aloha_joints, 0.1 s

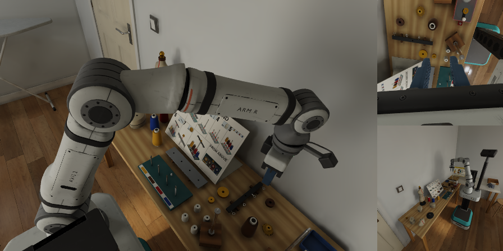R joints 122 21 83 0 76 -136, -228 -463 419, 0 0 -100, -24 97 0, 32. Torso joints 532. Base. Camera -348 -62 919, 55 -47 -69, -62 -78 5
[2.129, 0.360, 1.449, 0.002, 1.330, -2.372, 0.29, 0.532, 0.000, 0.000, 0.000]

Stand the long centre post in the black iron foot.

[2.197, 0.457, 1.297, -0.006, 1.385, -2.369, 0.29, 0.532, 0.000, 0.000, 0.000]
